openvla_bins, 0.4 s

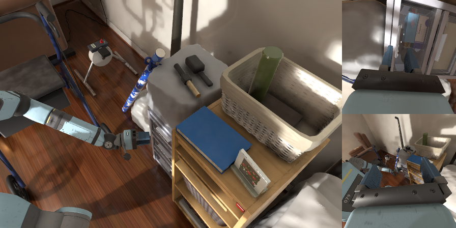R -39 225 167, 8 -75 66, 99 11 0, 94. L -111 112 1167, 99 -8 13, -6 62 79, 30. Camera 1190, -1 -61 -79

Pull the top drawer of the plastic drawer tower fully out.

128 128 128 128 128 128 255 153 111 142 128 128 128 81
